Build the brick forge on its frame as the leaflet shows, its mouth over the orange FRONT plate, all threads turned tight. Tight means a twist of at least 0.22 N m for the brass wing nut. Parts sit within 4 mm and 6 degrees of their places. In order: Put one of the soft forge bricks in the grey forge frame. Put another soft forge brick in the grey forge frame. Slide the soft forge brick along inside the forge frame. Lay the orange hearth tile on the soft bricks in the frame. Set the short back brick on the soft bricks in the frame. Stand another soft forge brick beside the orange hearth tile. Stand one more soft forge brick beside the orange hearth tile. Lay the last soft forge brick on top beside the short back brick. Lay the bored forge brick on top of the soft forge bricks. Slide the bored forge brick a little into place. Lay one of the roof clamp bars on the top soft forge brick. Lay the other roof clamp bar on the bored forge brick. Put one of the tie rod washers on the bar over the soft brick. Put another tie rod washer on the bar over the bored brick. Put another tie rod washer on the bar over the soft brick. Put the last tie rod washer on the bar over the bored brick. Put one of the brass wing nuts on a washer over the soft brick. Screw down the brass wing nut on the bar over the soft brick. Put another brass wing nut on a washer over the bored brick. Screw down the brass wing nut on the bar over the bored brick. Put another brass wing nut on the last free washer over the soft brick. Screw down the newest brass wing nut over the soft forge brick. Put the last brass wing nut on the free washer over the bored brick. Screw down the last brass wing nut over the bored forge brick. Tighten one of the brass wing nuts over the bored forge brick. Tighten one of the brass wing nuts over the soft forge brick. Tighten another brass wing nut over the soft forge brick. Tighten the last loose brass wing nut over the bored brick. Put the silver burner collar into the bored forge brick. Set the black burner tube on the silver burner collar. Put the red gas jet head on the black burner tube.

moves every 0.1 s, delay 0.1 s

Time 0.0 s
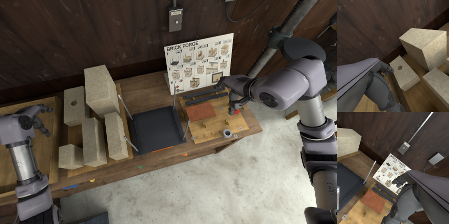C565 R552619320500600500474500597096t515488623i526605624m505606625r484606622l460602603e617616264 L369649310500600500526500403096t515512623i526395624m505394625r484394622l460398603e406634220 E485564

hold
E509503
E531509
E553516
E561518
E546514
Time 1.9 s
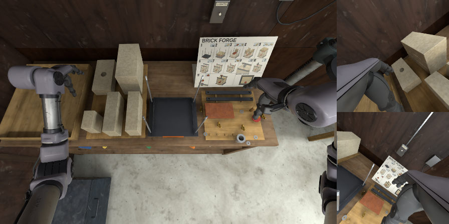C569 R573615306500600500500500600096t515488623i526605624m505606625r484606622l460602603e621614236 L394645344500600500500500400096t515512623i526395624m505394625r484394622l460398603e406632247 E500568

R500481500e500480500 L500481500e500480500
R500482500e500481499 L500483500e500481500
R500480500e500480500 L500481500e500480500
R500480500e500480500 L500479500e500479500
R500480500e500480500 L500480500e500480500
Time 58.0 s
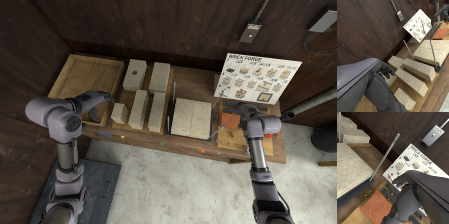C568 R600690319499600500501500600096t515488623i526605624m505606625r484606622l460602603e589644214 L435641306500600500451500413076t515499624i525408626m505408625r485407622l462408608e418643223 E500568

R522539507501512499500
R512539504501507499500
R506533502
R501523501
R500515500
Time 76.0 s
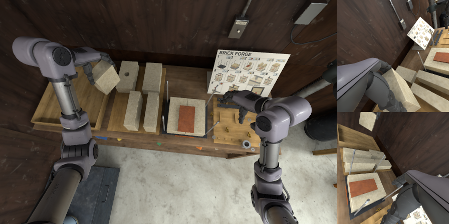C569 R563641306500600500451500587096t515488623i526603625m505607625r484606622l460602603e580643225 L428622341500600500443500418095t515505625i526394623m505396625r484396622l461401605e420626262 E500568

Lt500467502i501512503r500507501 B493507436
Li501512503r500508502 B492507431
Li501512503r500508502 B492508428
Li501512503r500508502 B492508425
Li501512503r500507501 B492508425
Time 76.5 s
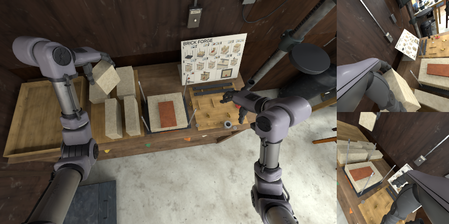C569 R572642300499600500452500588096t515488623i526603625m505607625r484606622l460602603e588643219 L438622337500600500441500419095t515505625i526394623m505396626r484396622l461401605e428627258 E500568

Li501512503r500507501 B491508426
Li501512503r500507501 B491508429
Li501512503r500508502 B493507436
Li501512503r500508502 B494505446
Li501511503r500508502 B495504455
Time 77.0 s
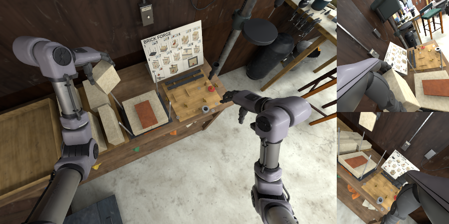C568 R570642308499600500451499587096t515488623i526603625m505607625r484606622l460602603e586644227 L435622343500600500442500418095t515504625i526394623m505395626r484396622l461401605e426627264 E500568

Lt500468502i501511503r500507502 B496504465
Li501511503r500507501 B497503476
Li501512503r499507501 B498501488
Li501512503r499507501
Li501511503m500518501r500508502
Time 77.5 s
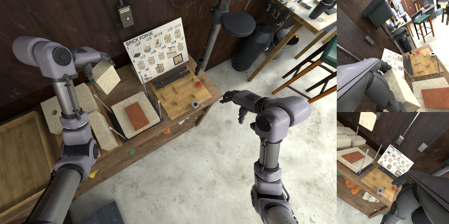C569 R569646308500600500448500586096t515488623i526603625m505607625r484606622l460602603e589648225 L434626339500600500445500417095t515504625i526394623m505395626r484395622l461401605e429631261 E500568

Li501511503r500508502
Lt501468502i501511503r499508502
Li501511503r499507501
Li501511503r499507501
Li501511503r499507501
Li501511503r499508502
Li501511503r499508502
Li501511503r499508502
L501507502500503500500i501511503r499507502
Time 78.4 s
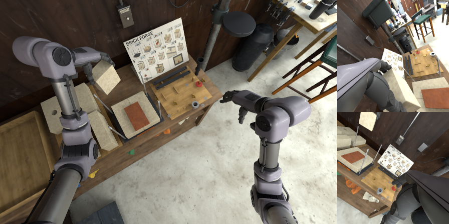C569 R569646308500600500448500586096t515488623i526604625m505607625r484606622l460602603e588648225 L433626339500600500445500417095t515504625i526393623m505396626r484396622l461401605e428631261 E500568

L502521506500507500500i501511503r499507501
L504534509500511500500i501511503r499507501
L505542511501515500500i501511503r499507501
L505547511501516500500i501511503r499508502
L505547512500516500500i501511503r499508502
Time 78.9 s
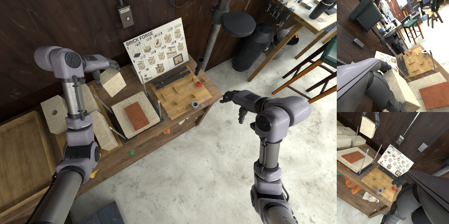C569 R569646308500600500448500586096t515488623i526604625m505607625r484606622l460602603e588648225 L435643343500600500430500429095t515504625i526393623m505395626r484396622l461401605e429633259 E500568

L505548511500515500500i502511503r499508502
L504548510501513500500i502511503r499507501
L503549506501509500500i502511503r499507501
L502549504501505500500i502511503r499507501
L501543502i502511503r499508502
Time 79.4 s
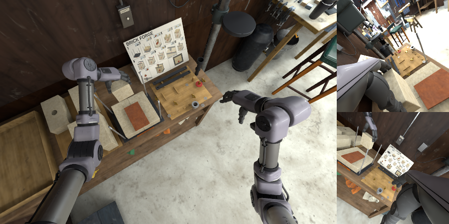C569 R569646308500600500448500586096t515488623i526604625m505607625r484606622l460602603e588648225 L437670348501600500415501447095t515504625i526393623m505395626r484396622l461401605e432633260 E500568

L500532501501501501500i502511503r499508502
L500520500i502511503r499508502
L500510500i502511503r499507502
L500504500i502510503r499507502
Li502510503m499519501r499507501
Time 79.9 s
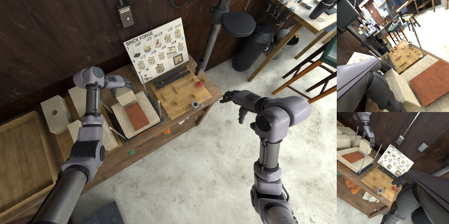C569 R569646308500600500448500586096t515488623i526604625m505607625r484606622l460602603e588648226 L437684348500600500415500448095t515504625i526393623m505395626r484395622l461401605e434633260 E500568

Li502511503m499519501r499507501
Lt501469502i502511503r499507501
Li502511503m499519500r499508502
Li502511503m499519500r499508502
Li502511503r499507502
L500501500i502511503m499518501r499507501
L500504500499501500500i502510503m499518501r499507501
